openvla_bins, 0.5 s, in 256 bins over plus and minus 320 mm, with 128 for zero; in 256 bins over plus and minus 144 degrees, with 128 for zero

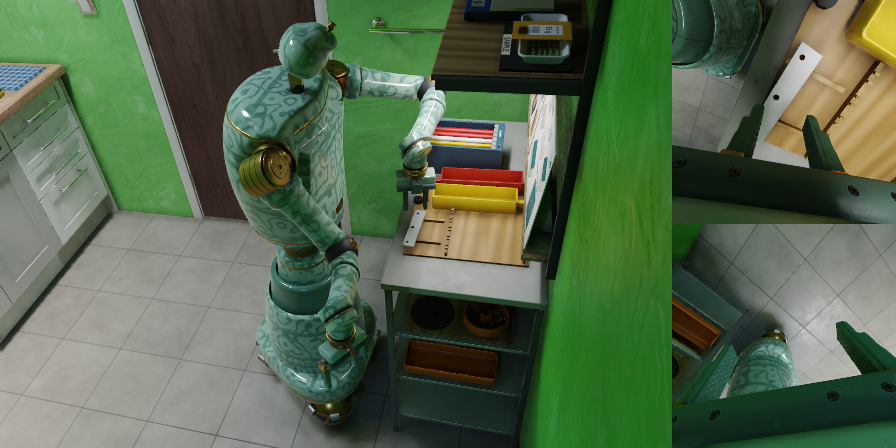R 26 365 1506, 10 75 65, -76 48 -44, 110. L 239 -56 1790, 10 75 65, 100 -7 -7, 44. Base. Camera 1255, -10 -75 -65

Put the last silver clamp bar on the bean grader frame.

128 128 128 128 128 128 255 122 141 119 130 138 137 103 128 128 128
